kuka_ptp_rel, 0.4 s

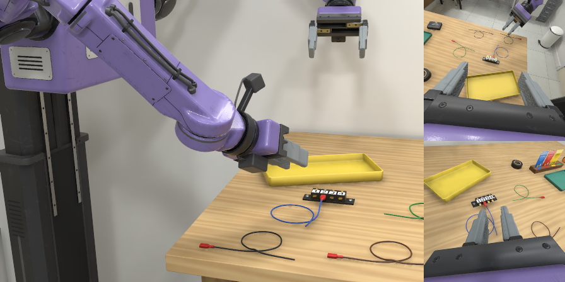R joints 118 38 25 97 59 -34 33, 577 -132 122, 36 80 -49, 92 -23 30, 26. L joints 145 19 -7 97 75 -75 75, 552 209 258, 20 -82 -54, -97 -23 0, 94. Torso joints 757. Camera 889 -1008 431, -45 85 -29, 89 46 -3

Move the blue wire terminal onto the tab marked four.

R: PTP_REL {A1 -6.60, A2 -13.80, A3 -1.55, A4 -13.74, A5 -5.63, A6 -8.29, A7 7.61}
L: PTP_REL {A1 0.05, A2 -0.03, A3 0.01, A4 0.06, A5 0.01, A6 0.04, A7 -0.02}
